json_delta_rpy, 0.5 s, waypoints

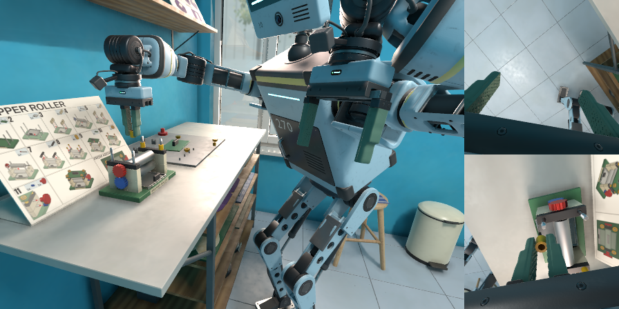R 621 -49 203, -1 -1 -100, 78 -63 -1, 14. L 350 395 267, 19 8 -98, 1 -100 -8, 110. Base. Camera 643 670 370, -39 -86 -32, -91 40 4

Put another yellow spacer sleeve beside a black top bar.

{"right": {"position": {"x": 2.6, "y": 1.0, "z": -6.0}, "rotation": {"roll": 0.1, "pitch": -0.2, "yaw": 0.1}, "grip": 0.00}, "left": {"position": {"x": 0.2, "y": -0.4, "z": 0.3}, "rotation": {"roll": -0.6, "pitch": 0.7, "yaw": -0.4}}, "base": {"forward": 0.1, "left": 0.0, "turn_left": 0.0}}
